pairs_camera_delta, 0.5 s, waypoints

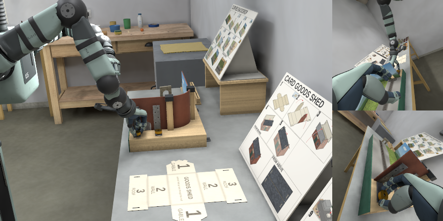R -102 74 1318, 6 89 45, 56 -40 73, 17, tips 8 23 104, 22 51 105, 4 53 105, -8 34 48. L -220 -115 1476, 1 99 -10, -56 9 82, 39, tips 13 -13 105, 20 -65 106, 5 -65 106, -8 -34 56. Base. Camera 590, -5 -94 -35

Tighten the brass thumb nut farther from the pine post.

R: position x=+2 y=+1 z=-1 rotation rx=+0.8 ry=+12.1 rz=+4.4 grip=-15 thumb thumb_x=+12 thumb_y=+27 thumb_z=-10 index index_x=-5 index_y=-15 index_z=-6 middle middle_x=+0 middle_y=-14 middle_z=-6 ring ring_x=+0 ring_y=+1 ring_z=-1 | L: position x=+0 y=+0 z=+0 thumb thumb_x=+0 thumb_y=+1 thumb_z=+0 index index_x=+0 index_y=+0 index_z=+0 middle middle_x=+0 middle_y=+0 middle_z=+0 ring ring_x=+0 ring_y=+0 ring_z=+0 | base forward=+0 left=+0 turn_left=+0.0
